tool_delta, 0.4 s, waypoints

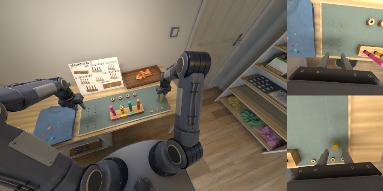R 158 664 504, 0 100 0, 96 0 28, 43. L -422 557 320, 0 100 0, 96 0 28, 39. Base. Camera 758, 0 79 61, 100 0 0

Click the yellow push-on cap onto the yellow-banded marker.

R500501541 L500501500 B500500500
